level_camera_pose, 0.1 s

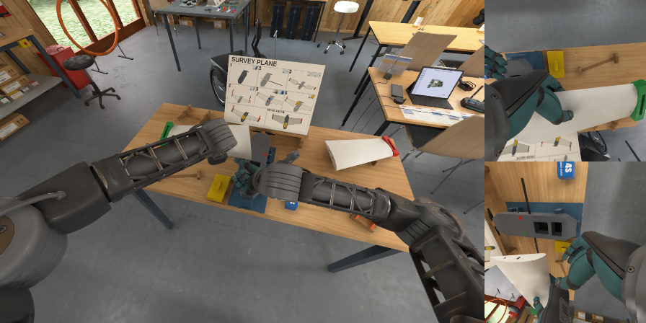R -10 475 339, -64 21 74, 17 98 -13, 42, tips 15 18 124, 21 75 126, 4 75 125, -12 76 122. L -116 474 442, -29 35 89, -11 -94 33, 18, tips 16 -29 124, 21 -63 125, 4 -63 125, -12 -65 121. Base. Head -17 52. Camera 725, 0 79 61, 100 0 0
R498619335436521574517598487042t500500500i500500500m500500500r500500500 L471618360471535589489406533018t500500500i500500500m500500500r500500500 B500500500 E500500

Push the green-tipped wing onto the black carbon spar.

R500618335437522575516598486039t500503500i500497499m500499500r500498500 L471618360471535589489406533004t502481493i500511496m500506497r500501500
